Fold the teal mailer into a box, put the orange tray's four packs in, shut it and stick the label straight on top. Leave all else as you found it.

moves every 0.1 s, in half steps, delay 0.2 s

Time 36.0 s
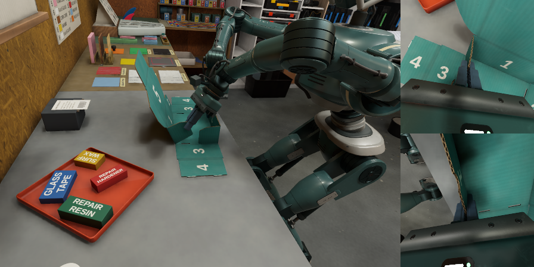C533 R521611452500600499401500484002e540532521 L500600411446580475463503593004e554522363

L507554504
L497556501e491526506
L497554501
L497544501
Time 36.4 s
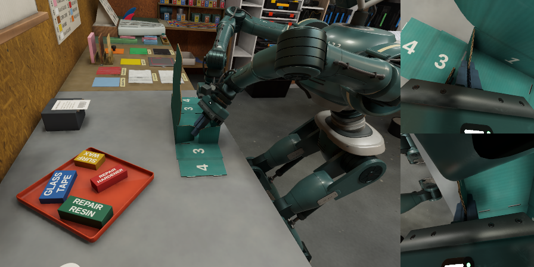C533 R521611452499600499401499484002e540532521 L505606413443578475460500592004e552526364

hold
hold
L496534500
R501524503502500501540
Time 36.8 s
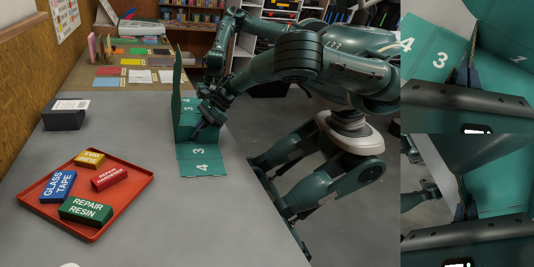C533 R521611452500600499401500484002e540532521 L505609413445580475460501592003e552527365

R498514506502500501540
R494498510502500501540
R487472520500500500536
R484468537500500500500
